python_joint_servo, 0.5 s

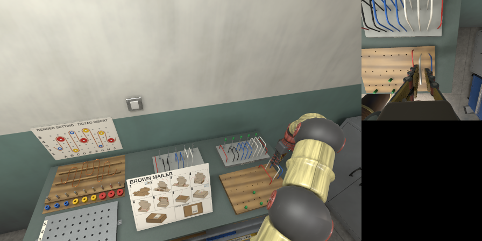R joints 50 42 26 64 0 48 -49, 493 -542 1018, 0 0 -100, -1 -100 0, 17. Torso joints 399. Base. Camera 59 162 1898, 72 -19 -67, -25 -97 0
arm.servo_j([0.865, 0.731, 0.445, 1.124, 0.000, 0.840, -0.861])
arm.gripper.move(0.017)
torso.move(0.399)
base.move(0.000, 0.000, 0.000)

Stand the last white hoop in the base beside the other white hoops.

arm.gripper.move(0.000)
